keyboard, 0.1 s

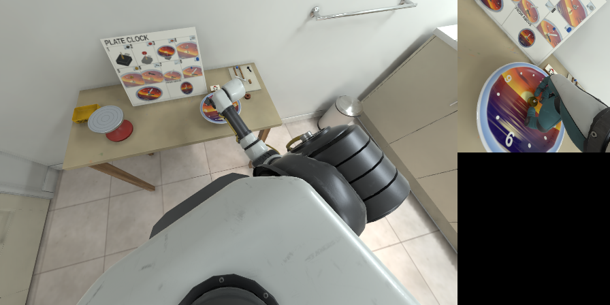R -38 620 539, 1 100 0, -44 0 90, 15, tips 17 25 107, 17 68 108, 6 43 74, -10 39 64, -22 40 57. Base. Head -35 65. Camera 1505, 0 91 42, 100 0 0

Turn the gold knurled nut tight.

> q11
